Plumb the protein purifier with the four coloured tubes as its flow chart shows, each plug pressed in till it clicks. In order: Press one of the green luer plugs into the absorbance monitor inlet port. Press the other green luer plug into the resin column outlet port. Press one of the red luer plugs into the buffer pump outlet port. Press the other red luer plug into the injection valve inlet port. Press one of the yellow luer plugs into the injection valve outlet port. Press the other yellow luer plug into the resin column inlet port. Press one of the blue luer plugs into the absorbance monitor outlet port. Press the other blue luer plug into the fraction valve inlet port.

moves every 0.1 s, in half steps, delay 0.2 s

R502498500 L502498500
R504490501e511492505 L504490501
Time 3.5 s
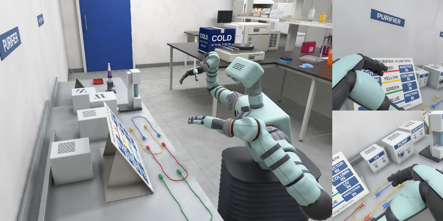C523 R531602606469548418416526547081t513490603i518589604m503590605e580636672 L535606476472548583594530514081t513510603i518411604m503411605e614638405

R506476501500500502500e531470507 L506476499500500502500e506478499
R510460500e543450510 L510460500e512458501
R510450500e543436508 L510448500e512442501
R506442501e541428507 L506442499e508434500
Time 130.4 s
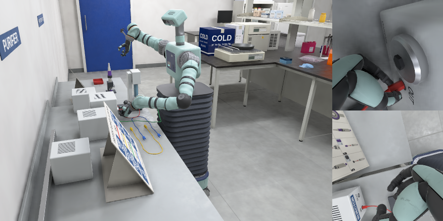C523 R414590736434548443525586544016t514519591i514560592m505536562e438565818 L421668653420500560506400507008t515475604i513445605m505462553e525631603

L529488477497504501500t499505500i500497500m500500503e520470477
L543470476490508497500m500498504
L550450480483514493500
L550438489479520493500m500499503
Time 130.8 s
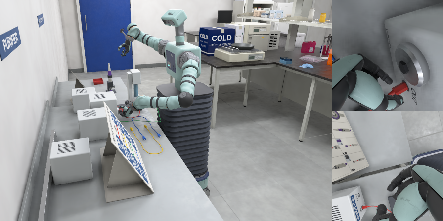C523 R414590736434548443525586544016t514519591i514560592m505536562e438565818 L426666649421501562505401509015t514480604i513441606m505464557e528628600

L546434496476522493500m500500502
L534436501475524495500
L523442508474526497500
L510448515476526498500m500500501
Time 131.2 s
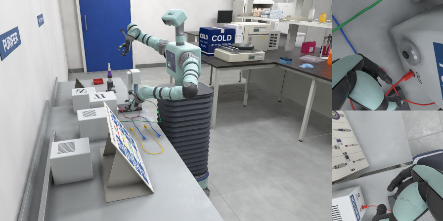C523 R414590736434548443525586544016t514519591i514560592m505536562e438565818 L437652647432518571503404527017t513481604i513441605m505463561e532609591

L500454516477526501500
L495456518477528503500
L494458519478528506500
L494458515479526509500
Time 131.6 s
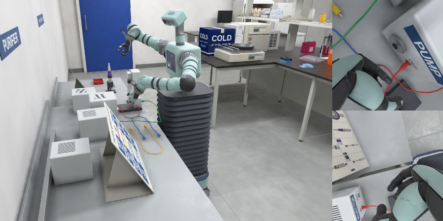C523 R414590736434548443525586544016t514519591i514560592m505536562e438565818 L438643650448532579510410543017t513481604i513441605m505463562e527600590

L496456511481526510500
L498456512481528510500
L498458512481528510500
L495460513481526510500
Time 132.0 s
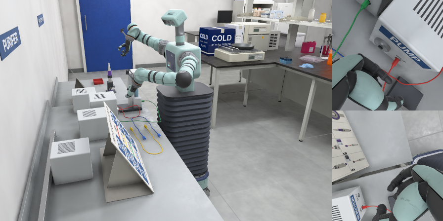C523 R414590736434548443525586544016t514519591i514560592m505536562e438565818 L437635653462542582526419553017t513481604i513441605m505463562e522594590

L492462514481524513500
L490468513483524513500
L491472511486522513500
L492476509490518510500
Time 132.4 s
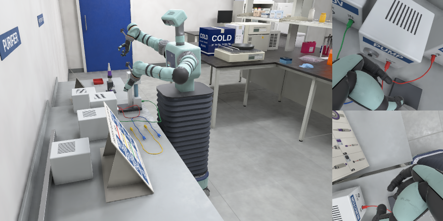C523 R414590736434548443525586544016t514519591i514560592m505536562e438565818 L435627656474551582544430557017t513481604i513441605m505463562e518590590

L496480507492514509500
L498486503494508506500
hold
hold
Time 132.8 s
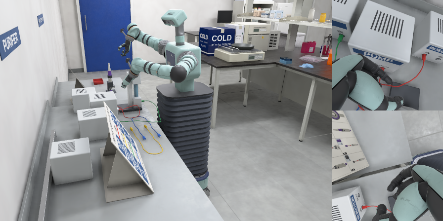C523 R414590736434548443525586544016t514519591i514560592m505536562e438565818 L434624657479554581554437556017t513481604i513441605m505463562e516588591

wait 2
B500501501
B501507505
B502517510
B503528516
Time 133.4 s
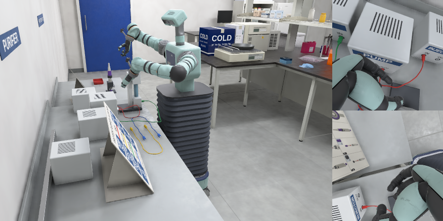C523 R414590735434548442525586544016t514519591i514560592m505536562e437565816 L434623657479555581554438556017t513481604i513441605m505463562e517588589

B503538523
B504546528
B505552532
B505558535
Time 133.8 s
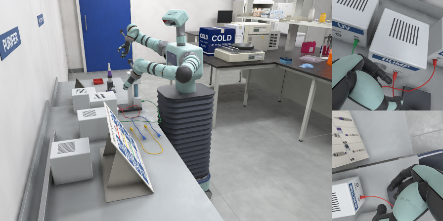C523 R416590715437548439522587545016t514519591i514560592m505536562e435565794 L441624638474555579551438560017t513481604i513441605m505463562e531588574

B505563538
B505566540
B505566541
B505565540
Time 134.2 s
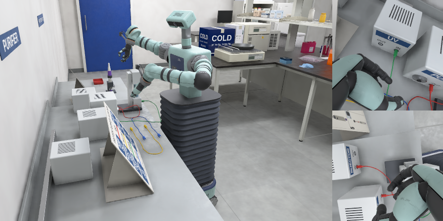C523 R425590677445548432517586547016t514519591i514560592m505536562e435565757 L458623604465555576544438565017t513481604i513441605m505463562e555588548

B505563538
B505560536
B505554533
B504547529
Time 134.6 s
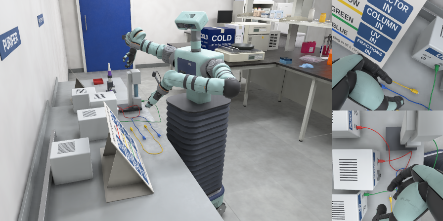C523 R440589637453548426511586549016t514519591i514560592m505536562e439565719 L482624567456554572536437569017t513481604i513441605m505463562e583588526

B503539524
B503530518
B502519512
B501509506
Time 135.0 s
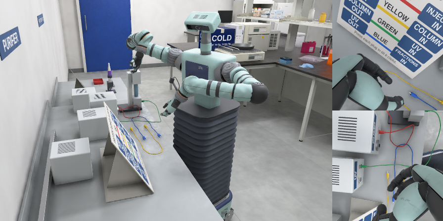C523 R453589610459548422507586550016t514519591i514560592m505536562e445565695 L500624545450554568530437572017t513481604i513441605m505463562e602588513

hold
hold
hold
hold
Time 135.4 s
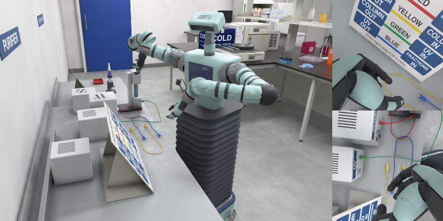C523 R455590606461548422507586550016t514519591i514560592m505536562e445565692 L503623542450555567529438573017t513481604i513441605m505463562e604588512

hold
L504498499
hold
hold
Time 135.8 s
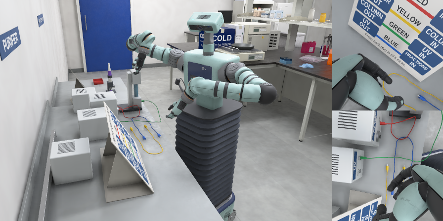C523 R455590606461548422506586550016t514519591i514560592m505536562e445565691 L503624541450555567529437573017t513481604i513441605m505463562e605588512

hold
Rt500499501i499501502
Rt500494508i498509509
Rt501482514i498520513
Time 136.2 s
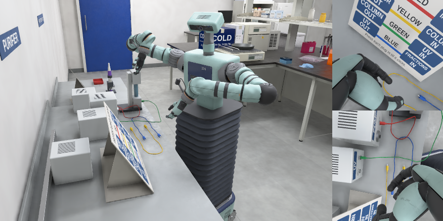C523 R454590606461548422507586550016t514519591i514560592m505536562e445565691 L503624542450555567529438573017t513481604i513441605m505463562e604588512

Rt501474512i499523510
Rt500476505i501518503
Rt498486499i501510499
hold
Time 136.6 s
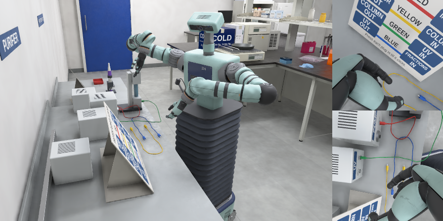C523 R455590606461548422507586550048t515499605i512582605m505536562e445565691 L503624542450555567529438573017t513481604i513441605m505463562e604588512

hold
hold
hold
hold
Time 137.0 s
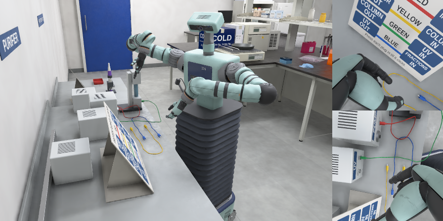C523 R455590606461548422507586550060t513490603i513589604m505536562e445565692 L503624542450555567529438573017t513481604i513441605m505463562e604588512

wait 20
R499528493505506496500t500508501i500497501
R498560484509514493500t500513501i500492501
R498580478513518490500t500516501i500489501
R502590476514522489500t500513500i500488500
R504590476517524489500t500513500i500488500
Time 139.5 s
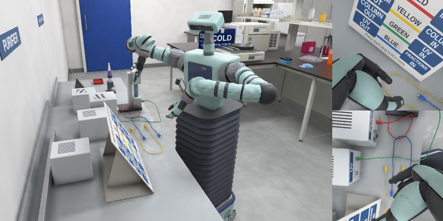C523 R454599604457553427513584553048t513499604i513583605m505536562e443570685 L503623542450555567529438573017t513481604i513441605m505463562e604588512

R510586480520526490500t500514500i500487500
R516576485523528490500t500507500i500487500
R519564488525528493500t500504500i500489500
R518554491525526496500t500502500i500495500
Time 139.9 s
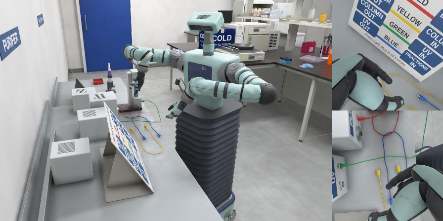C523 R455620599450567445531573560025t513514604i513568605m505536562e441578670 L503624542450555567528438573017t513481604i513441605m505463562e604588512

R519548495525524496500i500497500
R519546498526526497500t500503500
R518544501526526497500t500506499i500492499m500500499
R517544502526524497500t500501500i500499500m499500500
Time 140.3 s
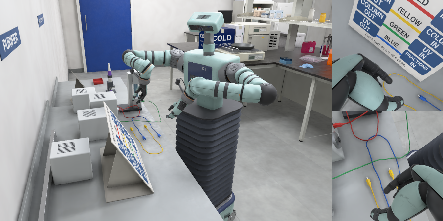C523 R458631598445576466545561565019t513517604i513561605m505536562e442581660 L503624542450555567529438573017t513481604i513441605m505463562e604588512

R515544503526524497500t500506499i501494499m500500499
R514542505526524497500t500499500i500503500m500500501
R515540506525524496500
R516538508526524495500
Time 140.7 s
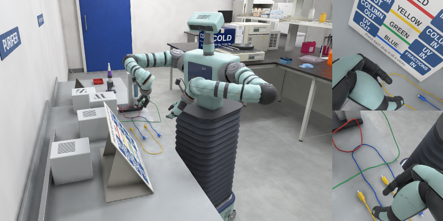C523 R462643599442582498560544566012t513521604i513556605m505536562e446587646 L503624542450555567529438573017t513481604i513441605m505463562e605588512

R516534508525524493500
R518532506524524492500
R521532507525524490500
R521530504525524490500
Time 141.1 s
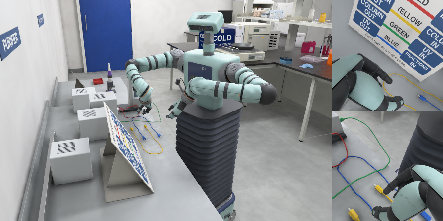C523 R465652600448582525574528561015t513520604i513559605m505536563e450594639 L503624542450555567529438573017t513481604i513441605m505463562e605588512

R522530503524522492500
R521528501521520491500
R520526500519520492500
R517522499515516493500
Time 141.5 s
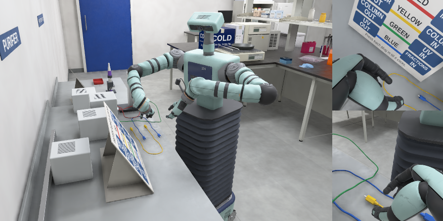C523 R470659601461578549586511550016t513520604i513559605m505536563e456600632 L503624542450555567529438573017t513481604i513441605m505463562e605588512

R513516500511512494500
R507508502508506497500
hold
hold
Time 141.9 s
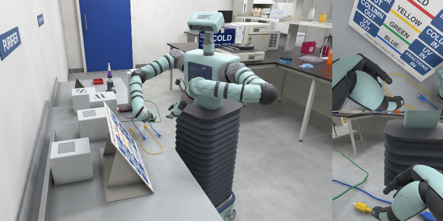C523 R474664601471573562591501541016t513520604i513559605m505536563e460604628 L503624542450555567529438573017t513481604i513441605m505463562e605588512

hold
hold
R501496504
hold
R501498504
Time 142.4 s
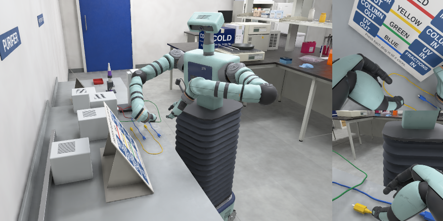C523 R474664601471573562591501541016t513520604i513559605m505536563e460604628 L503624542450555567529437573017t513481604i513441605m505463562e605588512

hold
hold
R495514519
R489530534
R487536538
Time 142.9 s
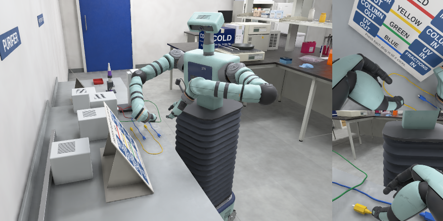C523 R474665603471573562591501541016t513520604i513559605m505536563e459605629 L503624541450555567529437573017t513481604i513441605m505463562e605588512

R487536538e491530530
R489532531
R491528525498500501500
R495522517
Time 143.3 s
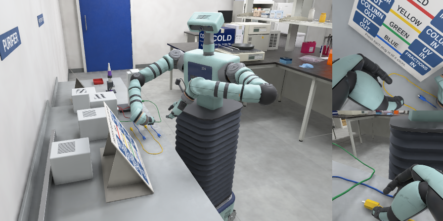C523 R471674610471573562591501541016t513520604i513559605m505536563e457611636 L503624542450555567529437573017t513481604i513441605m505463562e605588512

R497516512
hold
hold
Rt500503500i500498500m500500499
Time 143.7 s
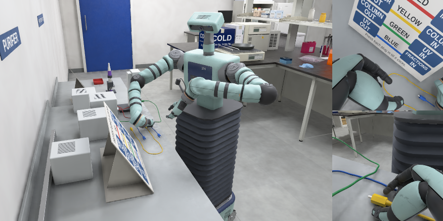C523 R470678612471573562591502541015t513520604i513559605m505536563e457614637 L503624542450555567529438573017t513481604i513441605m505463562e605588512

Rt500509499i500493499m500500498
Rt501514497i501488497m500500497
Rt501514497i502487497m500500497
Rt501511497i502490497m500500497
Rt500504499i500496499m500500497
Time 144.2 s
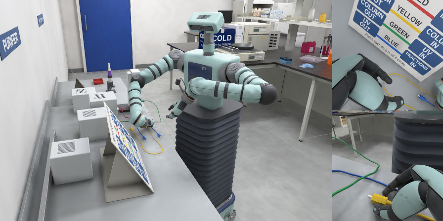C523 R470678612471573562591502541003t513528603i514551603m505536560e457614637 L503624542450555567529437573017t513481604i513441605m505463562e605588512

Rt499500500i499500500
Rm500500497
Rt500502500i500498500
Rm500500498
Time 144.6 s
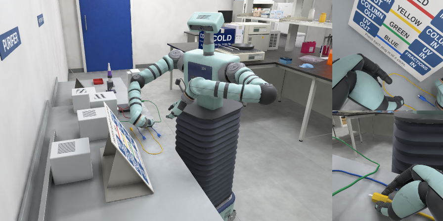C523 R470678612471573562591502541003t513529603i513551604m505536557e457614637 L503624542450555567529437573017t513481604i513441605m505463562e605588512

R500500503499500498500m500501498
Rt500503499i500497499
Rt500504499i501496499
Rt500505499i501494499
Rt500507498i501493498m500500499
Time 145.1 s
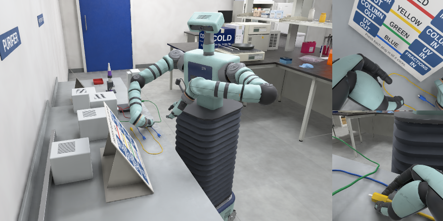C523 R470678612471573562591501541003t514529603i513551604m506537554e457614637 L503624542450555567529438573017t513481604i513441605m505463562e605588512

Rt500508498i501492498
Rt500509497i501490497
Rt500511496i501489496
R501496502
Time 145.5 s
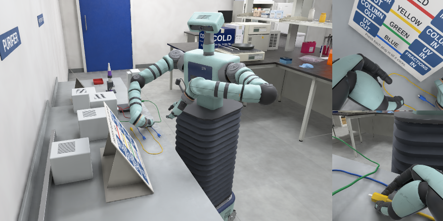C523 R470678612471573562591501541002t514529603i514551604m506537553e457614637 L503624542450555567529437573017t513481604i513441605m505463562e605588512

R505480493t500512496i502488496
R509460488503500500500t501509497i502490497 L498502504498502501500
R509448498505496503500t500505499i501495499 L487518513497510505500
R510444513507490505500t500503499i500496499 L474538523495518509500
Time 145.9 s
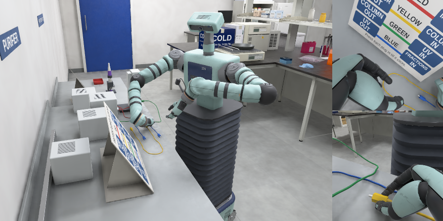C523 R470675611471573562591501541001t513530603i513550604m506537553e457613637 L503624542450555567529438573017t513481604i513441605m505463562e605588512

R503450526509488505500t500504499 L465552530490524513500
R493462533512488506500t501506498i501493498 L459562535488526514500
R486474537512488503500t501508498i501492498e492464499 L457566539488528517500
R481480538513490500500t501509497i502491497e493462498 L458568543486528518500
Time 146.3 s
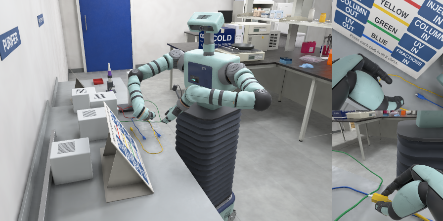C523 R471663615463567564587502549002t513529604i513551605m506537553e453603637 L496635547457555572547446570017t513481604i513441605m505463562e597597512

R480484543512492496500t501511497i502489496e491466502 L457566549486526518500
R479486547512490493500t501512496i502488495 L456562555488526520500
R475482545513492490500 L451556561488528520500
R472474539511496489500t502513496i502488496 L443548567488526520500
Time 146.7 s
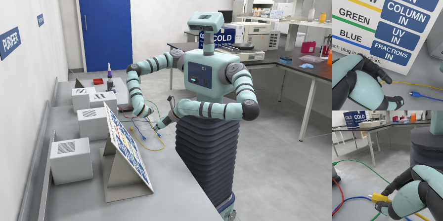C523 R466660624459562566583495556002t513529604i514550605m506537553e451596638 L486651558465556575568460562017t513481604i513441605m505463562e588610515

R469470535509498488500i502488496 L437536572488524520500
R469470532506502488500 L434526575488522520500
R476480541503510488500e485472530 L430522573488518520500
R485494552499514486500t500508498i501491497e480486543 L429518571486514518500
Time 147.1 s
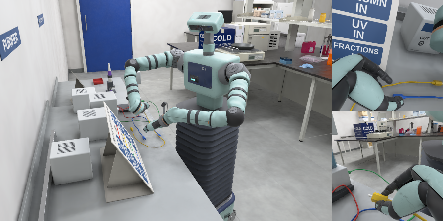C523 R459654632464562570581484556001t513530604i513550605m506537553e448588642 L473660573472559576583476550017t513481604i513441605m505463562e573620522

R492510562497516487500t500504499i501495499 L434514565485512517500
R498518565496518488500 L442512556487510515500
R501520560495516491500 L453510544490506513500
R503516549497512492500m500500501 L463508531492504509500
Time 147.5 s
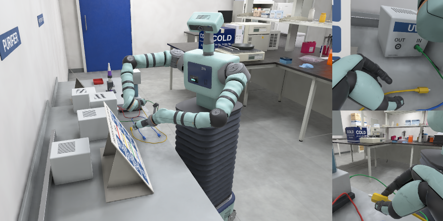C523 R457656645479566572585477546002t513529604i513551605m506537553e443588655 L458664587472562573590491542017t513481604i513441605m505463562e558625532

R505508526499508496500 L481502515
L498498504
R504496499
hold
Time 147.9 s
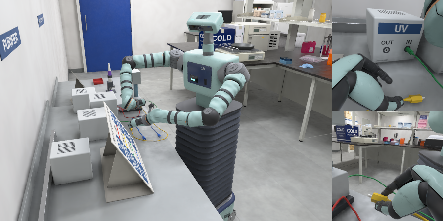C523 R458659651486568572587474541002t513529604i514551605m506537554e442590662 L453666591471564571591496540017t513481604i513441605m505463562e553626537

hold
R501498502
R503498500 L503496500
R503498498
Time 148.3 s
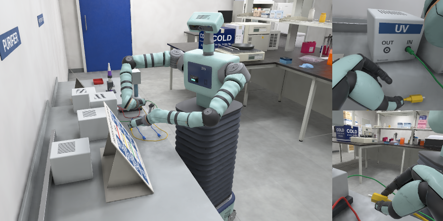C523 R458659651486568572587474542002t513529604i514551605m506537554e442590663 L453666591471564571591496540017t513481604i513441605m505463562e553626537

hold
hold
hold
L495510517501508502500
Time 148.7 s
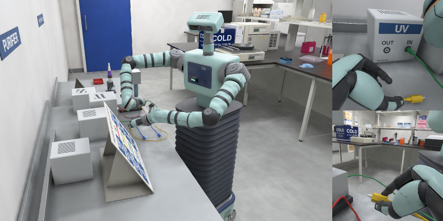C523 R458659651486568572587474541002t513529604i514551605m506537554e442590662 L453666591471564571591496540017t513481604i513441605m505463562e553626537

L487522533501518502500
L482526539500522500500
L481528538500520500500
L485526530498514501500
